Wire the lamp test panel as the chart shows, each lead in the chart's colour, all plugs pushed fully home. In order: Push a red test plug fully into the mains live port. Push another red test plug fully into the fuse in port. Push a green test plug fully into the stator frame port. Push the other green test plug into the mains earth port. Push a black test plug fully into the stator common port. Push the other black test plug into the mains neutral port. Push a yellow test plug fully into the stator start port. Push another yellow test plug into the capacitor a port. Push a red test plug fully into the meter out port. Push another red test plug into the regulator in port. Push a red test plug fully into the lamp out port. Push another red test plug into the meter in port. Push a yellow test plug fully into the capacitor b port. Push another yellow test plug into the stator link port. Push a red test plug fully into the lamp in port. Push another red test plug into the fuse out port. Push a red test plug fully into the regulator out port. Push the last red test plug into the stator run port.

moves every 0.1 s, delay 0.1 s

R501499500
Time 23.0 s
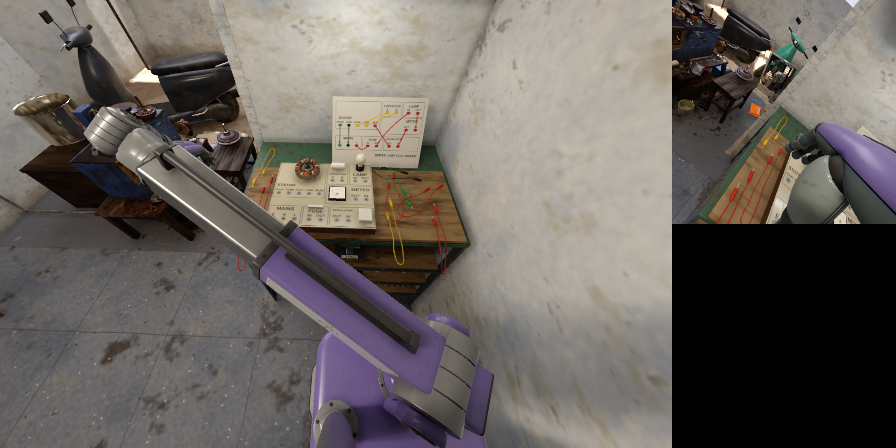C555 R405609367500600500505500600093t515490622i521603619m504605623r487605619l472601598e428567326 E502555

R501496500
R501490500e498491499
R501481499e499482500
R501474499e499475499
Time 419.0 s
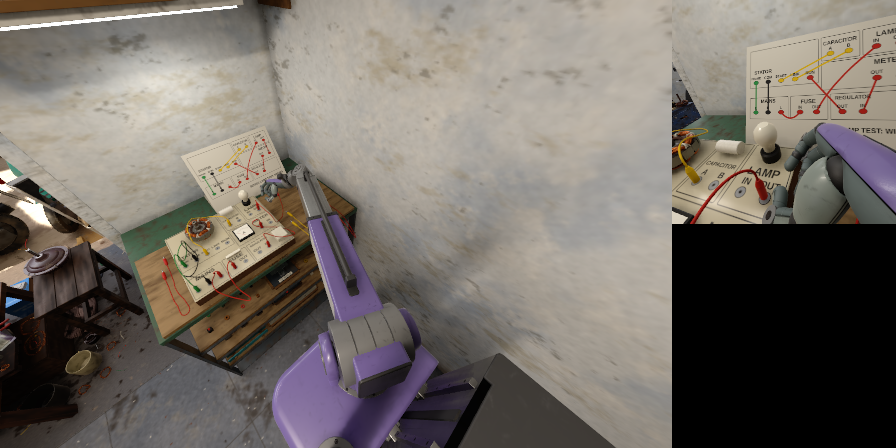C549 R417675442445567451433500575006t518530604i518566605m506536587r491531578l481533570e474639424 E458550

R484511487t500501500i500499500m500501500l501500501
R491507490
R495504494
hold
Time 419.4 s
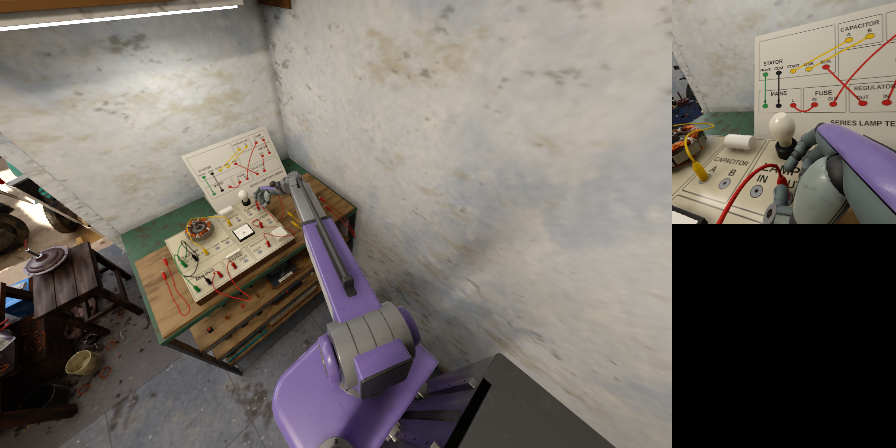C549 R411679437445567451434500575004t518531604i518564605m506536586r491531578l482533570e468643420 E458550

R500500498
R501499499
hold
hold
R500499499
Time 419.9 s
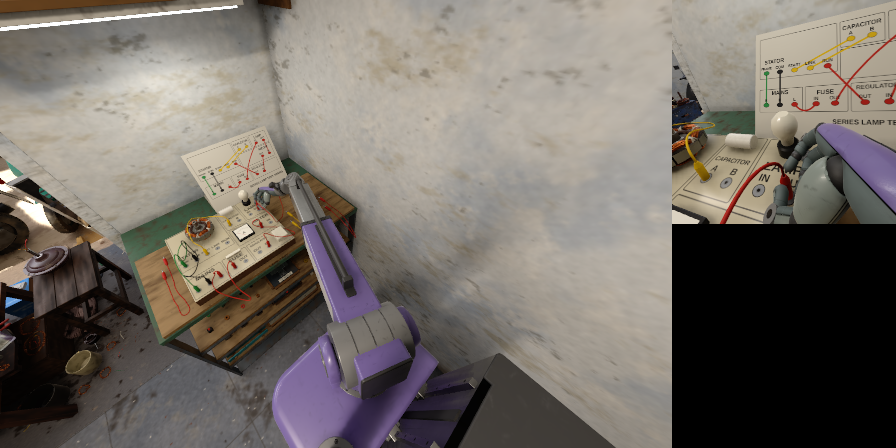C549 R410680437445567451434500575004t518531604i518565605m506537587r491531578l482532570e467644419 E458550

hold
hold
R500499500t500501500i500498500
Rt500504500i501495499
hold
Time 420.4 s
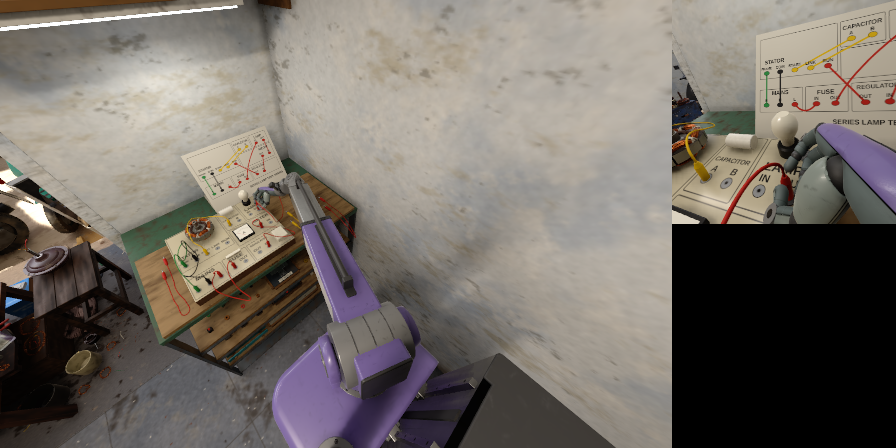C549 R410680436445567451434500575004t518531604i518564605m506537587r491531578l482532570e467644419 E458550

Rt500504500i501495499
Ri501495499
Rt500501500i501495499
Rt500498499i500499499
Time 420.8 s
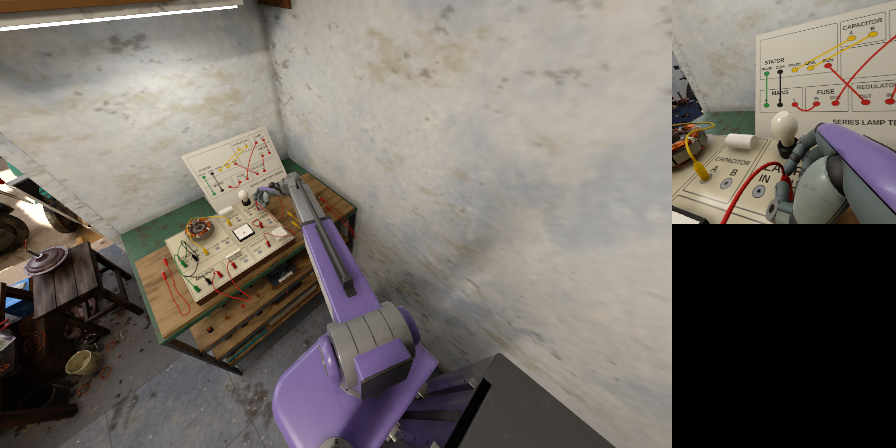C549 R410680437445567451434500575000t518535605i519558604m506537587r491531578l482532570e467644419 E458550

Rt501505496i501494496m500499498r500499498l501500499
Rt501513492i502489492m500498496r500499496l501499496
Rt502518489i503485489m500498496l502499496
Ri503486490m500498496r500499496l502499496
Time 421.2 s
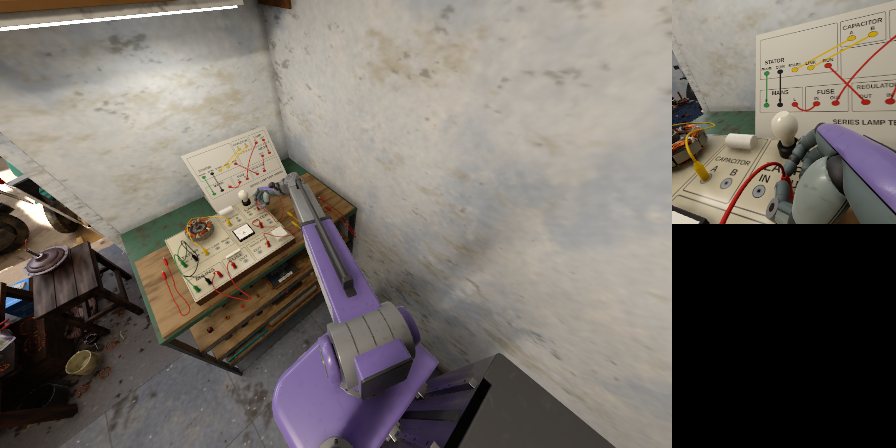C549 R410680437445567451434500575000t518536604i520556603m506536585r491531577l482532569e467644419 E458550

Rt501519488i503484489m500498496r500499496l502500496
Rt501519487m500499496r500499496l501499496
Rm500499496r500499496l501499496
Rm501499496r500499496l501499496
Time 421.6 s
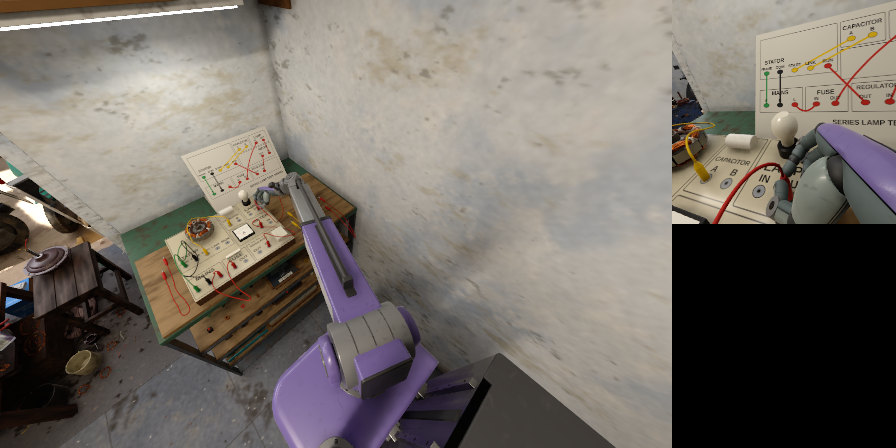C549 R410680437445567451434500575000t519536605i520555603m506534580r491530573l483531563e467644419 E458550

Rm501499496r500499496
Rt500519486m500499496r500499496l500500498
R500500499m500499496r500500496l500501498
R500502499
R500503499t500519485m500500497r500500496
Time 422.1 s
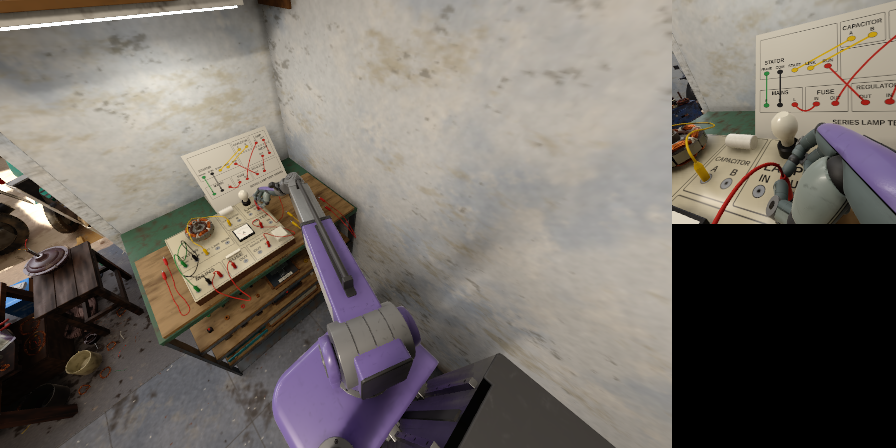C549 R410680437445567451434500575000t519536605i520555603m507532574r492528568l483530558e467644419 E458550

R500504500
R500504500
R500505500
R501505500t500519486i503483487m500500499r500501498
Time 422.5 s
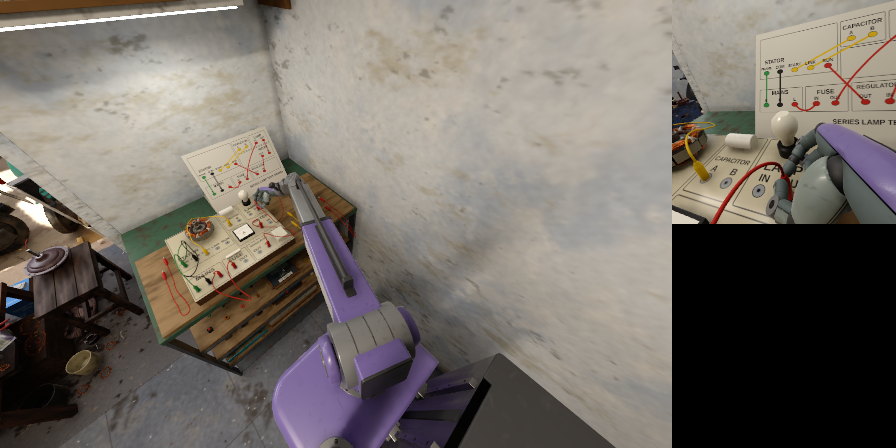C549 R410680437445567451434500575000t520537605i520555603m507532571r492528565l483531557e466644419 E458550

R501506500
R501506500
R500507499
R500508499
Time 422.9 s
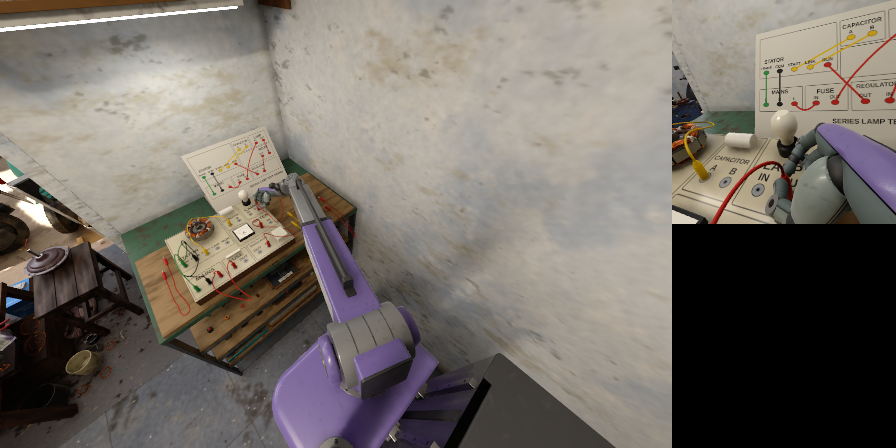C549 R410681437444567451434500575000t520537605i520555603m507532570r492529565l483531557e466645420 E458550

R501507500
R501506500
R501508500
hold
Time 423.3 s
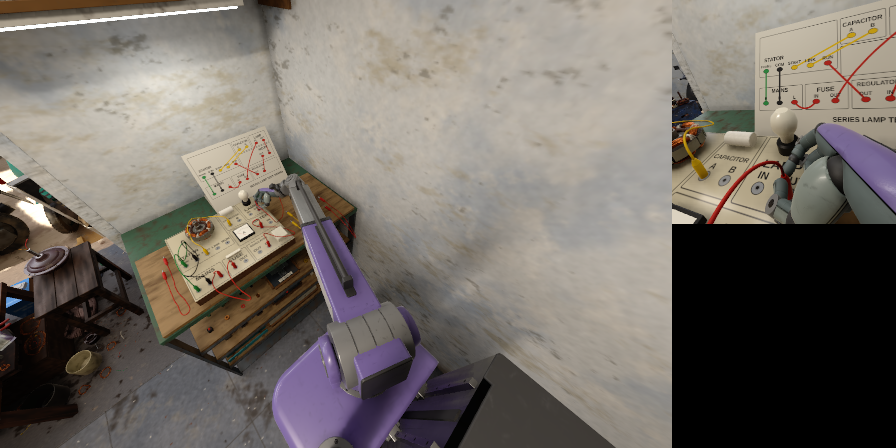C549 R410682437444567451434500575000t520537604i520555603m507532570r492529565l483531557e466646420 E458550

hold
R501503500
R501499500
R501497500
R501496500t499515490i502487491
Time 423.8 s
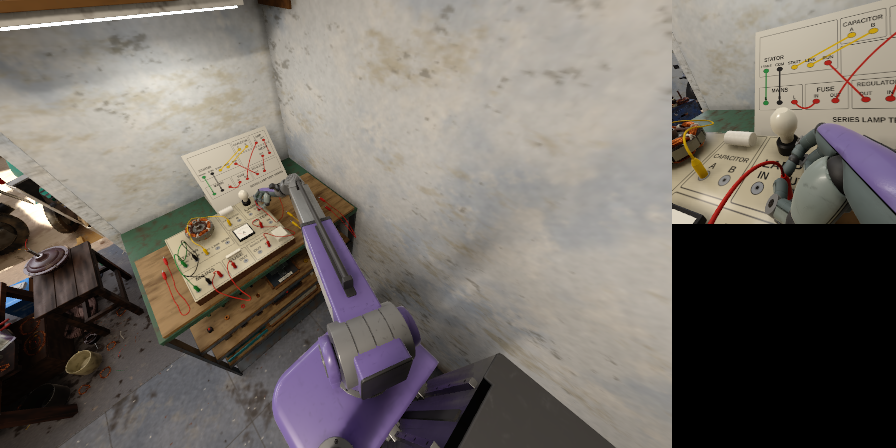C549 R410682437445567451433500575000t521537605i520555603m507532570r492529565l483531557e467645419 E458550

R501496500t500505497i501495497r500500499l501500500
Rt501500500i500500499r500500501l501500500
Rt501499500i500501500r499500500l500500501
Rt501499500r500500499l499500500
